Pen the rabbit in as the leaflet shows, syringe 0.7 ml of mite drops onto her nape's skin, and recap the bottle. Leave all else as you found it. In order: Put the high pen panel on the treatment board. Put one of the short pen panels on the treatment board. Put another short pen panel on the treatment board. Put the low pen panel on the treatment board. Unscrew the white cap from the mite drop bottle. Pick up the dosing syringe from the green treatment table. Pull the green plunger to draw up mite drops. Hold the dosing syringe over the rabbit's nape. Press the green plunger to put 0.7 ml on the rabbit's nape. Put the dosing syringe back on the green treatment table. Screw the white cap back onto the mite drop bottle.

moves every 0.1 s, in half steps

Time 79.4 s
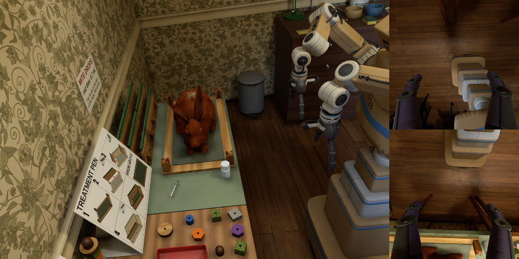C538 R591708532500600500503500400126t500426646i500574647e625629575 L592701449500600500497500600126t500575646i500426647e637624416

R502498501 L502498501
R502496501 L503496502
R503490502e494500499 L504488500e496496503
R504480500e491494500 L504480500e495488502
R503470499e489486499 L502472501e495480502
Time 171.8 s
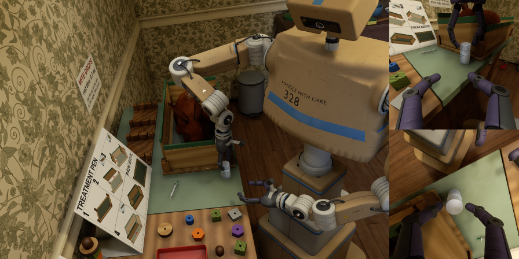C538 R507733479500600500455500411042t500471646i500530647e476643515 L524740449429526565568500574052t500534646i500466647e627704400

R502514501t500505500i500495500 Lt500479494i500532490
Rt500505500i500495500 Lt500490498i500514497
Rt500505500i500495500 Lt500506502i500492502
Rt500505500i500495500
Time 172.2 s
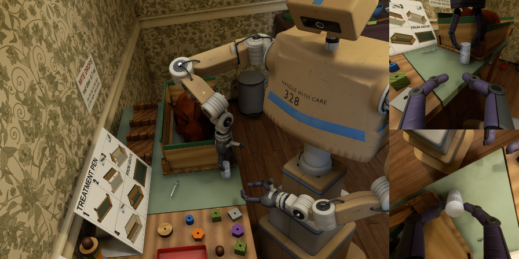C538 R507734479500600500455500411033t500476646i500525647e476643515 L524740449429526565568500574034t500528645i500477645e627703400

Rt500509497i500485496 Lt500509502
Rt500526488i500461481
Rt500540476i500445460
Rt500542473i500443455
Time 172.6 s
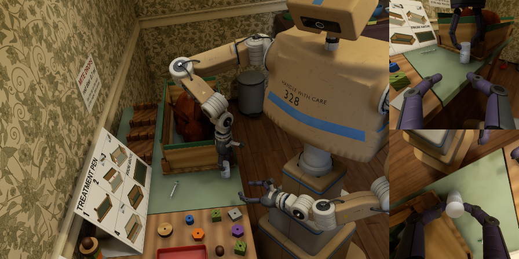C538 R507734479500600500455500411027t500479645i500523646e476643515 L524740449429526565568500574048t500533646i500468646e627703400

Rt500542473i500443454
R503484499t500541474
R504464497498502499500t500536480i500447463e495460497
R502462488492506493500t500531484i500452470e494458515
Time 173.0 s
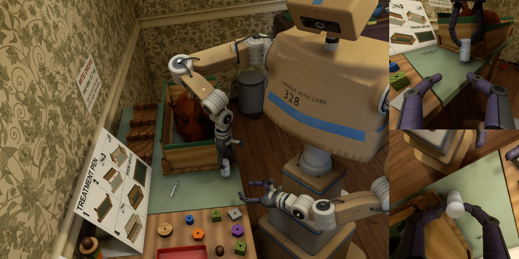C538 R507730479501600499454499411027t500480645i500523646e476640515 L524740449429526565568500574048t500533646i500468646e627703400

R500478475485514485500t500526489i500459478
R500494459485522482500t500520492i500466484
R503500445490528481500t500522491i500464483
R509500443504522493500t500522491i500465483 L491500509
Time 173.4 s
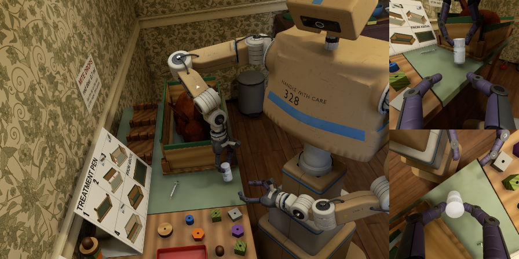C538 R507729470512599490441499420028t500479645i500523646e475639519 L524740449429526565568500574048t500533646i500468646e627703400

R513498448515512510500t500521492i500467485 L477504521
R511502463516504520500 L466508532
R509512480511502517500 L467510534
R504520493506500510500 L470510534
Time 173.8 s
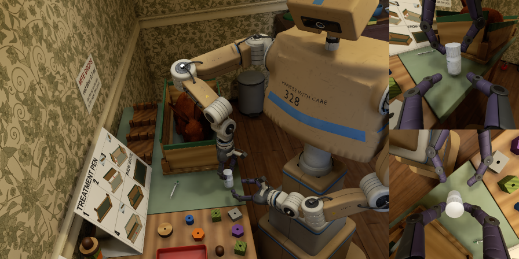C538 R509731463501600500438500422028t500478645i500523646e478639501 L517742455429525566568500573049t500533646i500468646e619703404

R502522501 L469508531
R501514503 L470508529
R502506501 L471508527
L479506521
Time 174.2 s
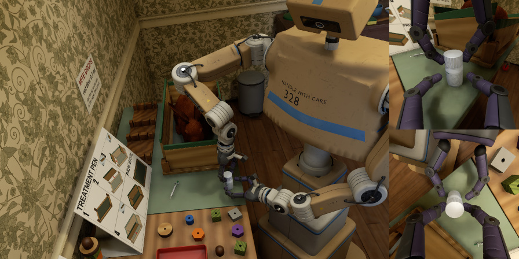C538 R508734463500600500438500421028t500478645i500523646e479642500 L511744461429526566568500574049t500533646i500468646e611701407

hold
hold
hold
hold
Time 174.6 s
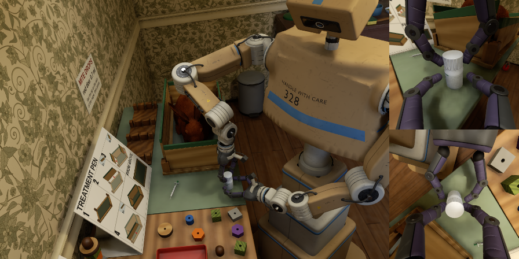C538 R508734463500600500438500421028t500478645i500523646e479642500 L510744461429526565568500574049t500533646i500468646e609700408

hold
hold
hold
hold
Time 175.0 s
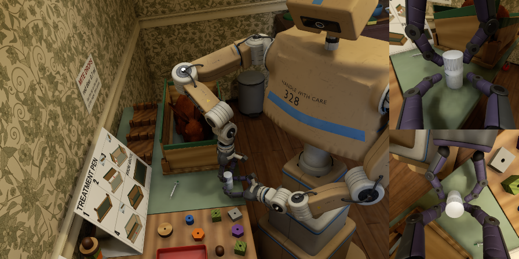C538 R508734463500600500438500421028t500478645i500523646e479642500 L510745461429526565568500574049t500533646i500468646e609700408

hold
hold
hold
Le496498482
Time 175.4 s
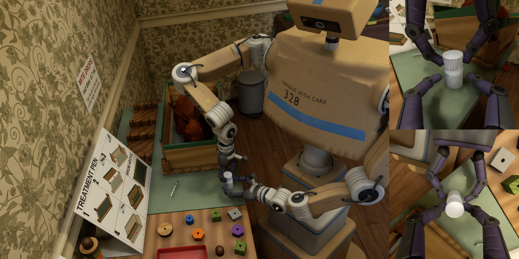C538 R508734463500600500438500421028t500478645i500523646e479642500 L510745461429526565568500574049t500533646i500468646e609700408

Le495496472
Le493496471
L501496498500502500500t500495500i500505500
R504500500 L496498503500514500500e458480477
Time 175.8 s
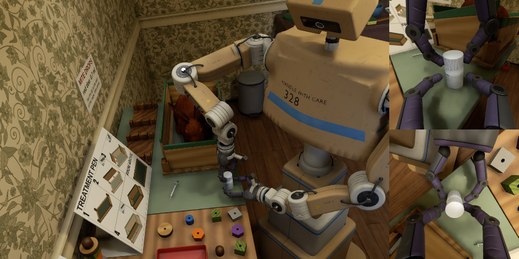C538 R508734463500600500438500421028t500478645i500523646e479642500 L510744461430526566569500573044t500531646i500470646e608699403

R503504499 L494500506500524500500t500495500
R502504501 L495498502500518500500t500495500i500505500
Rt500523490i500465483 L500496500500508500500t500495500i500505500
Rt500528487i500459478 Lt500495500
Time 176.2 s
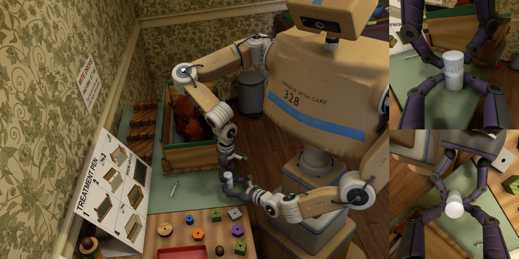C538 R509735463500600500438500421028t500478645i500523646e479642500 L509745462437526573576500565034t500525646i500475647e600695401

Rt500532484i500454473 Lt500499500i500500501
Rt500536481i500450467 Lt500482493i500527489
Rt500539477i500446461 Lt500466483i500548471
R502502501500496500500t500542473i500443454 Lt500457473i500557455
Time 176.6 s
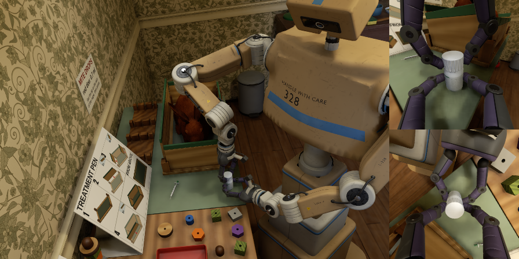C538 R509735463500600500438500421027t500479645i500523646e479642500 L509745462437526573576500565029t500523645i500477646e600695401

R502502501500488500500i500443455
R502502501500476500500t500541474
R502502501502466501500e502494492 Li500557456
R502502501502462501500
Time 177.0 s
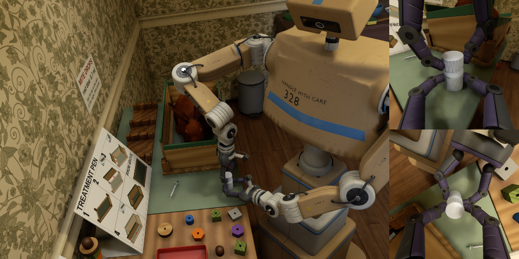C538 R509735463500600500453500412027t500480645i500523646e479641499 L509745462437526573575500566029t500522645i500478645e600695401

R502502501500460500500
R502502501500460500500 Lt500458473i500555458
R503502502500462500500
Lt500457473i500555460
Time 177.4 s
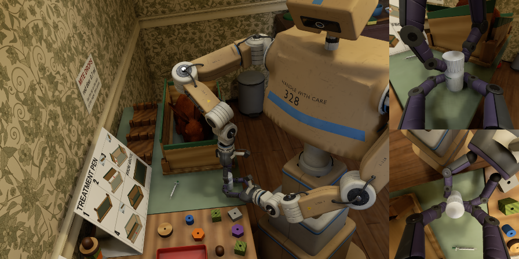C538 R509735463500600500475500403027t500479645i500523646e479640499 L509745462436526572575500567028t500523645i500479644e600695401

R502502501502488501500
hold
Li500554461
R503500502500490500500
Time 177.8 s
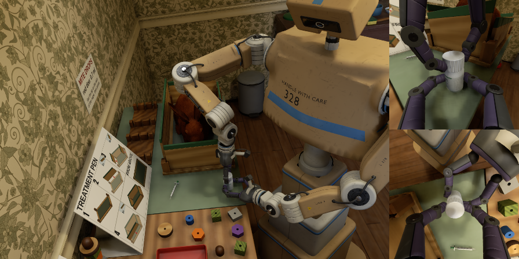C538 R508735463500600500476500403027t500479645i500523646e479640499 L509745462436526572574500567029t500524646i500479644e601695401

R503500502500468500500
R502502501500444500500
R503502499500424500500e501492494
R503500499500412500500
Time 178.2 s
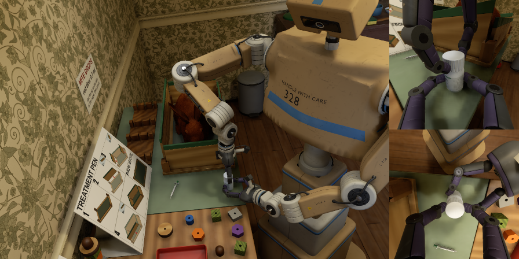C538 R509735463500600500514500401027t500479645i500523646e479639499 L509745462436526572575500566028t500523645i500478644e601695401

R503496499502400501500
R503494499502392501500e502480488
R503494499500390500500
R503494499501390498500
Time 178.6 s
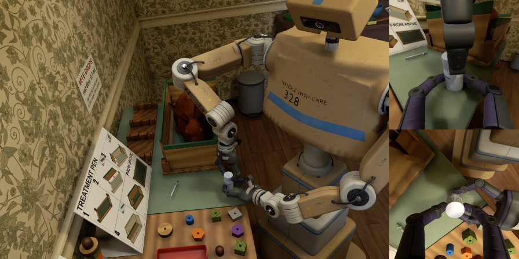C538 R508734463500600500578500437027t500479645i500523646e479636497 L509745462437526573576500565029t500523645i500478645e600695401

R503494499500390500500
R505496498500390500500
R505496498500390500500e503484490
R504496500500388500500
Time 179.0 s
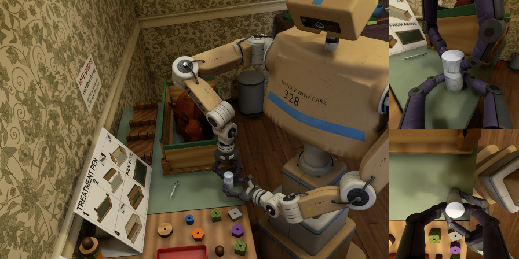C538 R508734463500600500600500509027t500479645i500523646e480634495 L509745462437526573576500565029t500523645i500478645e600695401

R504496500501390498500
R504496500501392498500e505484491
R504496500500392500500
R504496500500390500500
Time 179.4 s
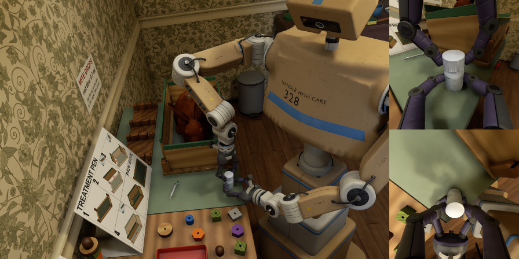C538 R508734463500600500565500576027t500479645i500523646e481630494 L510745462437526573576500565029t500523645i500478645e600695401

R503496502500388500500e498496499
R503496502500390500500
R503496502500390500500
R504494500500390500500
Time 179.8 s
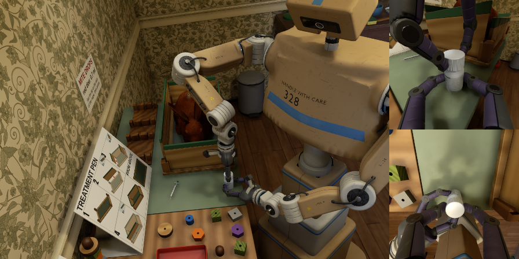C538 R508734463500600500493500600027t500479645i500523646e481629493 L509745462437526573576500565029t500523645i500478645e600695401

R504496500501388498500e496508507
R504496500501392498500 Le493494501
R503496502500390500500
R502494501500390500500e498498499
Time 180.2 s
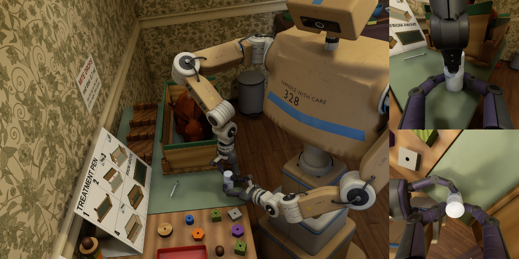C538 R508734463500600500425500566027t500479645i500523646e481629493 L509745462437526573576500565029t500523645i500478645e600695401

R503496502500388500500e494508506
R503496502500390500500
R503496502500390500500
R503494499500392500500
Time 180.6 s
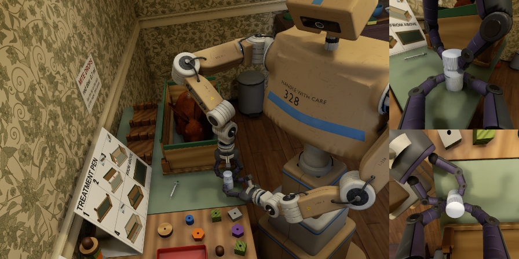C538 R509734463500600500400500495027t500479645i500523646e481629493 L509745462437526573576500565029t500523645i500478645e600695401

R503494499500390500500
R503496499500400500500e508476486
R502496501500436500500
R502494501500474500500
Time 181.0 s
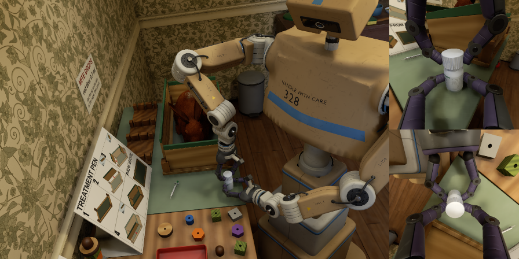C538 R509733463500600500418500442027t500479645i500523646e482625491 L509745462437526573576500565029t500523645i500478645e600695401

Rt500537479i500446460
Rt500540475i500443454
hold
hold
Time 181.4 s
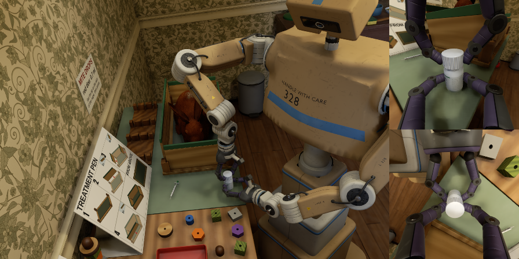C538 R508733463500600500419500442027t500479645i500523646e482625491 L509745462437526573576500565029t500523645i500478645e600695401

Rt500530485i500454472
Rt500510497i500484495
Rt500499500i500501500 Lt500457472
Rt500497500i500503500
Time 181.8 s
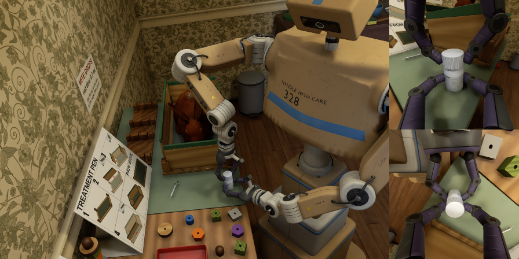C538 R508733463500600500419500442032t500477645i500525646e482625491 L509745462437526573576500565029t500522645i500478645e600695401

Rt500495500i500504500
R503498499t500492500i500506500
hold
Ri500503500 Li500557458
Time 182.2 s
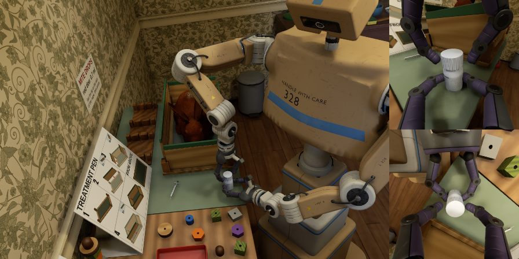C538 R508733463500600500419500442045t500469645i500531646e482625491 L509745462437526573576500565029t500521644i500477646e600695401

R504496500500508500500t500499501
R503496502500538500500e499498502
R502498501500568500500
R503498499500584500500e494520510
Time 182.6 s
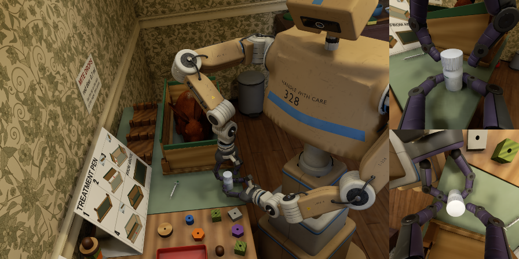C538 R508733463500600500404500471046t500469646i500531646e482625491 L509745462437526573576500565029t500521644i500476646e600695401

R503498499500586500500e490532517
R502498501500586500500
R502498501500580500500 Lt500459474i500557457
R503498499500550500500
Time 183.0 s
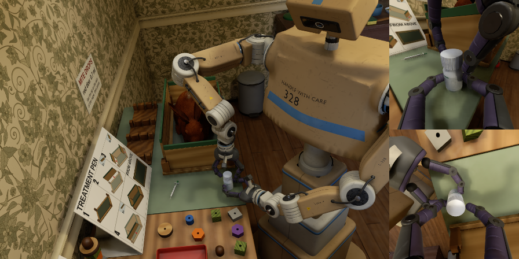C538 R509733463501600500404501527046t500469646i500531646e480630494 L509745462437526573576500565029t500521644i500476646e600695401

hold
R503496499
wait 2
Rt500502500i500499500
Rt500505500i500495500
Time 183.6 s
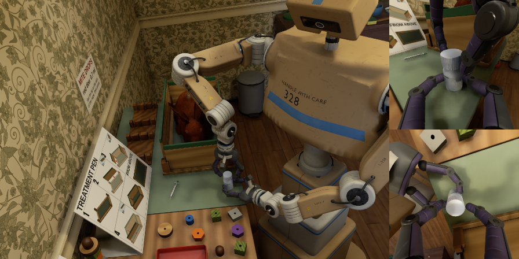C538 R508733463501600500405500530045t500469646i500531646e480630495 L509745462437526573576500565029t500521644i500476646e600695401

Rt500505500
Rt500505500i500495500
Rt500505500i500495500
Rt500505500
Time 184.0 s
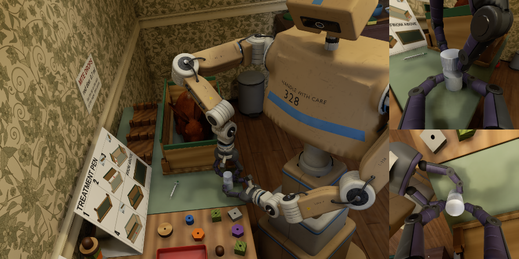C538 R508733463500600500404500530034t500476646i500526646e480630495 L509745462437526573576500565029t500521644i500476646e600695401

Rt500505500i500501500
Rt500510496i500485495
Rt500527487i500460480
Rt500539475i500444460
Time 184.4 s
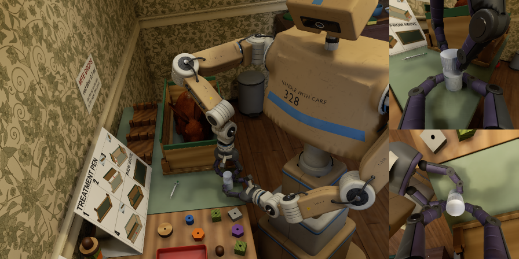C538 R508733463500600500404500530029t500480645i500525646e480630495 L509745462437526573576500565029t500521644i500476646e600695401

Rt500541473i500442456
Ri500442455
hold
R503496499500478500500
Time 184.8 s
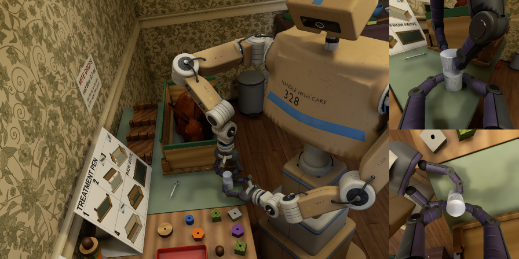C538 R509733463500600500404500529027t500481645i500525646e480631494 L509745462437526573576500565029t500521644i500476646e600695401

R503496499500446500500
R503496499499422502500
R503496502499414502500
R503492502500434500500
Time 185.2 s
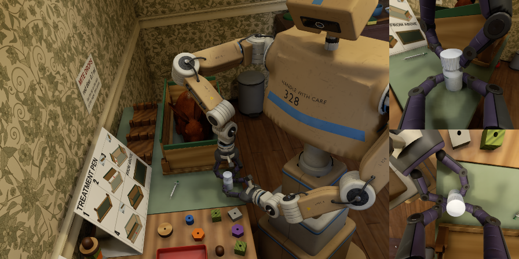C538 R509733463500600500402500483027t500481645i500525646e481629493 L509745462437526573576500565029t500521644i500476646e600695401

R503490499501468498500
R503490499 Li500557456
hold
R502496501499500502500
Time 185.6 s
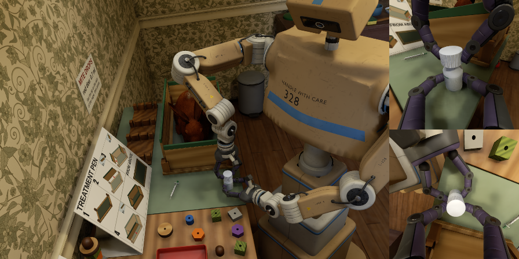C538 R509732463501600500405501469027t500481644i500525646e481628494 L509745462437526573576500565029t500521644i500476646e600695401

hold
hold
R503494499 Lt500461477i500556459
R503474499 Lt500479491i500532486
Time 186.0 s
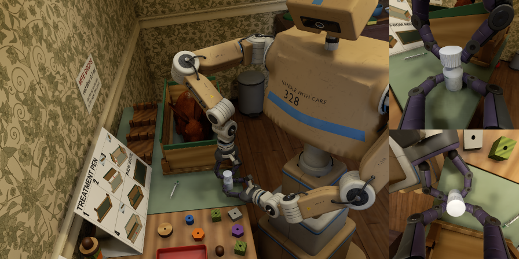C538 R508732463500600500405500469027t500481644i500525646e481628494 L509745462437526573576500565029t500521644i500476646e600695401

R502456501500502500500 L503498499t500501500i500500501
R495454504500512500500 L504500500t500502500i500498500
R486464508502526501500e497470517 Lt500504500i500497500
R475476511502540501500e493480526 L502500501t500512501i500489500
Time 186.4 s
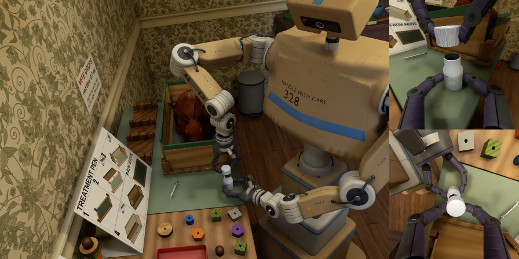C538 R507724464500600500403500477027t500481644i500525646e480621496 L509745462437526573576500565035t500524645i500473647e600695401

R465488517500554500500e489490537 L503498499t500520501i500483500
R458510522501566498500 L508494493t500514501i500487500
R455526523501578498500 L519490483i500493500
R461536517500580500500 L530482466
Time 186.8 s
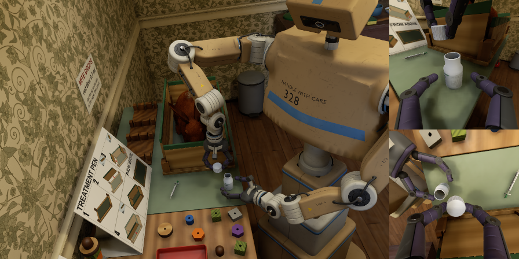C538 R498726468501600500402501522027t500481644i500525646e477623504 L511745460437526573576500565066t500541646i500459647e602695399

R469538510501580503500 L542474453
R479538509501572503500t500539475 L544456445502506501500
R485538506499560502500 L537436445502512501500
R490544506499546502500 L527412447501518503500
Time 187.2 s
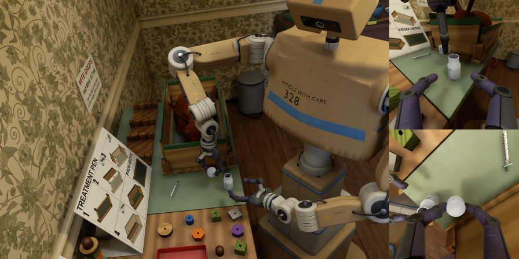C538 R493734470501600500426500567027t500481644i500525646e476631508 L518736450440526575578500563066t500541646i500459647e612697388

R493550505499530502500e500552509 L519402453500522500500
R498552503499516502500 L512406461500522500500
R501550503 L509426471502518501500
R504536500 L509456484502512501500
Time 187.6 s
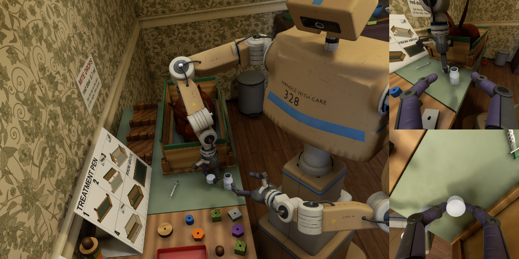C538 R492745470500600500436500577027t500481644i500525646e477640508 L521719442450527582585500552066t500541646i500459647e611691377

R504522500500500500500 L506480494
hold
hold
R502498501
